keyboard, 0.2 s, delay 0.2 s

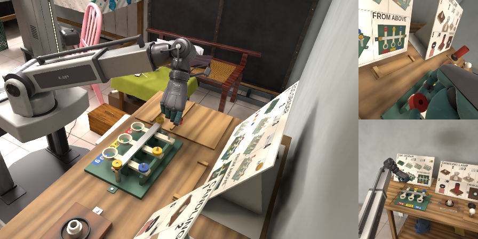R 44 554 696, 1 100 1, -17 1 -99, 7, tips 18 28 105, 18 66 105, 7 33 70, -8 28 64, -17 31 56. Base. Camera 658, 6 61 79, 100 -9 0

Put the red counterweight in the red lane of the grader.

> a3 f6 s4 x7
